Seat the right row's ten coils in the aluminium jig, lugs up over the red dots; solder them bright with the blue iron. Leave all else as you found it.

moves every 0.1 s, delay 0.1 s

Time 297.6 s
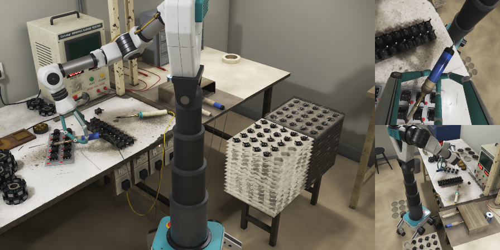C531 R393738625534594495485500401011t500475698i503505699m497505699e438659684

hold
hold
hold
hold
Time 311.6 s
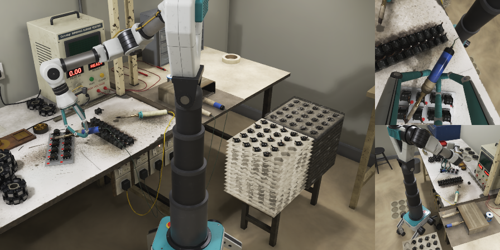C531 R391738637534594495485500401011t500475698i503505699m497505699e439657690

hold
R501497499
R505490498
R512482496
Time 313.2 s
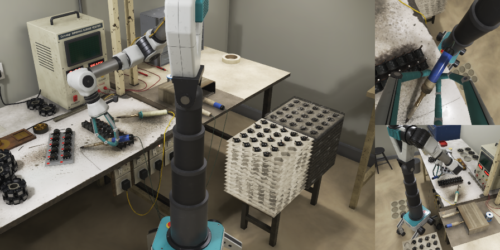C531 R423743629534594495486500401011t500475698i503505699m497505699e457666698

hold
hold
hold
hold
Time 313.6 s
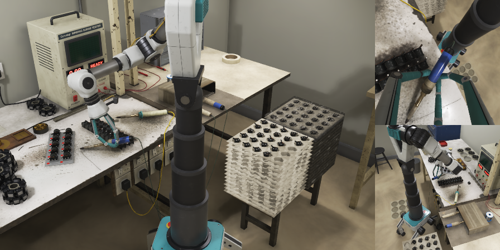C531 R423744628534594495486500401011t500475698i503505699m497505699e457667698

hold
hold
hold
R501497499
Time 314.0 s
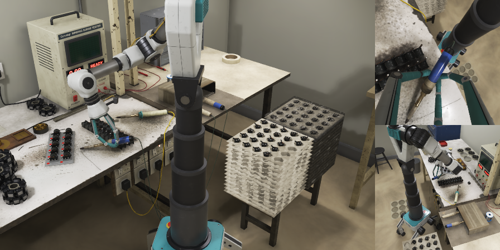C531 R422744628534594495486500401011t500475698i503505699m497505699e457667698

R501487499
R499476501
R491468509
R482467520
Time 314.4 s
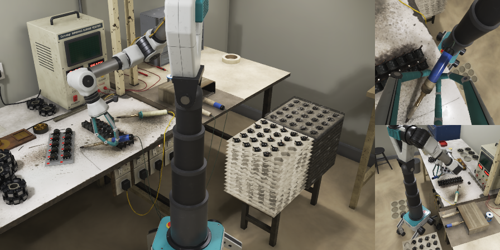C531 R422741628534594495486500401011t500475698i503505699m497505699e456666699

R470476531
R463487538
R460496541
R462498540
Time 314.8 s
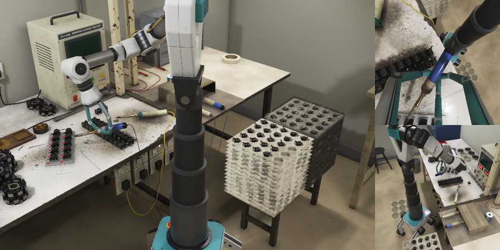C531 R414733638534594495485500401011t500475698i503505699m497505699e453660703

R469498532
R478498523
R488499512
hold
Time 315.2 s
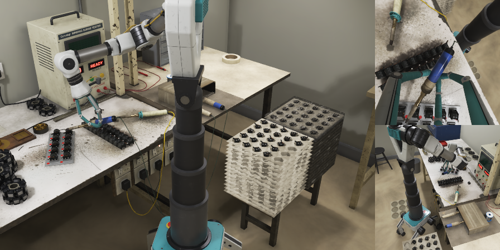C531 R402733650534594495485500401011t500475698i503505699m497505699e450656705

hold
hold
hold
hold
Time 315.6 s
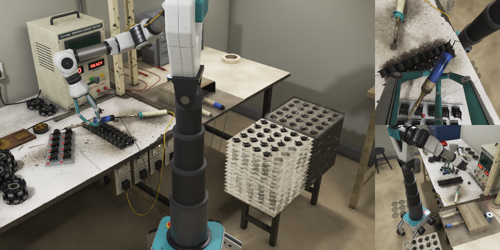C531 R401733651534594495485500401011t500475698i503505699m497505699e449655705

hold
R501498498
hold
hold
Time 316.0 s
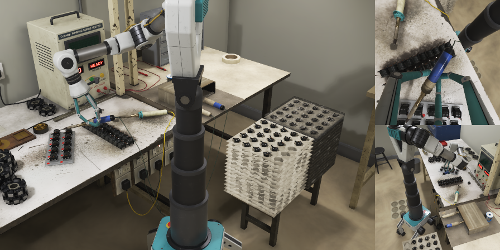C531 R401733651534594495485500401011t500475698i503505699m497505699e449655705

hold
hold
hold
hold
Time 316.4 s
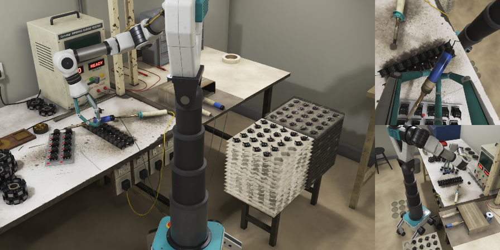C531 R401733651534594495486500401011t500475698i503505699m497505699e449655705

hold
hold
hold
R501505499
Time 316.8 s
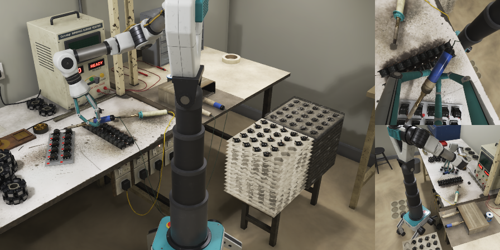C531 R401733651534594495485500401011t500475698i503505699m497505699e449655705

R501511500
R501513500
R500510500
R500505499
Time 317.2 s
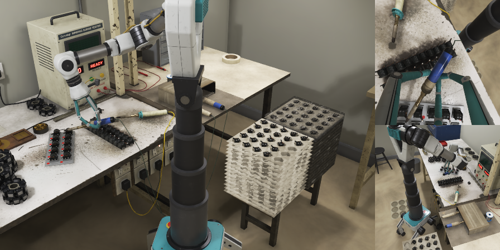C531 R401736651534594495486500401011t500475698i503505699m497505699e450656704

R501502499
hold
hold
hold
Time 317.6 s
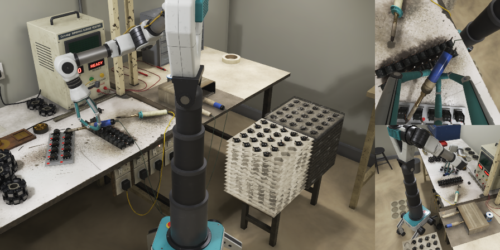C531 R401738651534594495486500401011t500475698i503505699m497505699e450657704

hold
hold
hold
hold
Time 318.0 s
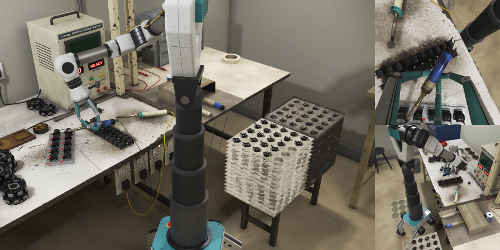C531 R401738651534594495486500401011t500475698i503505699m497505699e450657704

hold
hold
hold
hold
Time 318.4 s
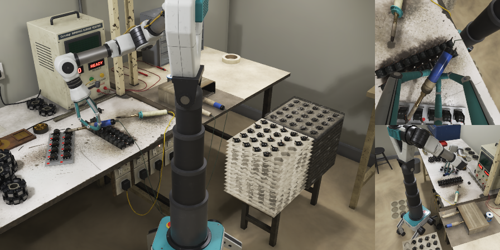C531 R401738651534594495485500401011t500475698i503505699m497505699e450657704

hold
hold
hold
hold
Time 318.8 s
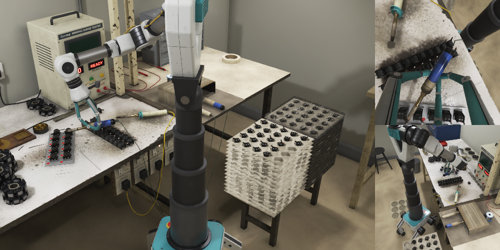C531 R401738651534594495485500401011t500475698i503505699m497505699e450657704

hold
hold
R501497498
R504489496
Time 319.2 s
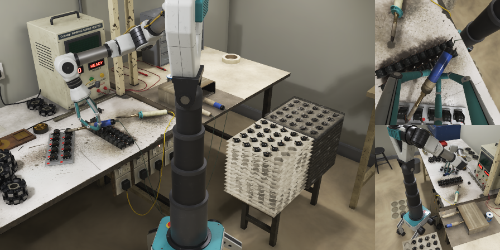C531 R401738651534594495485500401011t500475698i503505699m497505699e450657704

R508482491
R520483479
R532489466
R541496457
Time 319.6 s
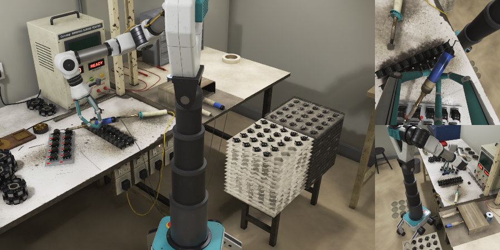C531 R403733649534594495485500401011t500475698i503505699m497505699e450656705

R543499454
R540507457
R534515464
R522523477
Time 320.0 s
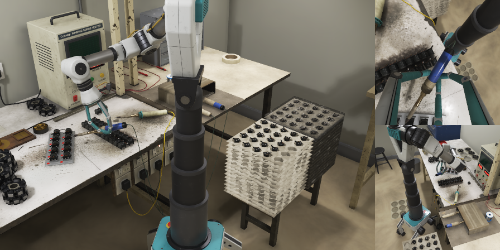C531 R417733634533594495486500401011t500475698i503505699m497505699e454661702

R511527488
R504524496
R500517499
R500508500
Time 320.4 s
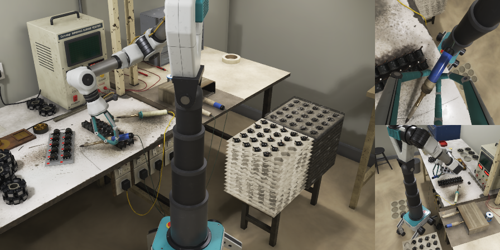C531 R422742628534594495486500401011t500475698i503505699m497505699e456666699

hold
R501500499
hold
hold
